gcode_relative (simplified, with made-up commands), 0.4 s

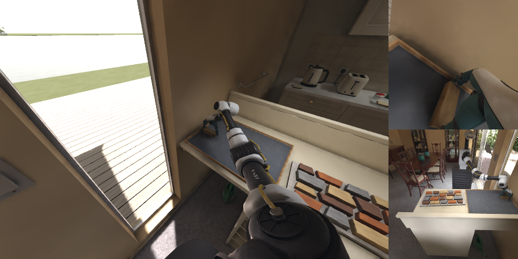R 554 -583 922, 0 0 -100, 99 16 0, 96, tips 15 -12 123, 24 105 125, 7 106 126, -10 40 66, -21 39 60. Base. Head -38 36. Camera 79 -60 1463, 62 -49 -61, -61 -79 2

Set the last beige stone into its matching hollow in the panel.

G91 G1 X-0.2 Y0.2 Z-5.0
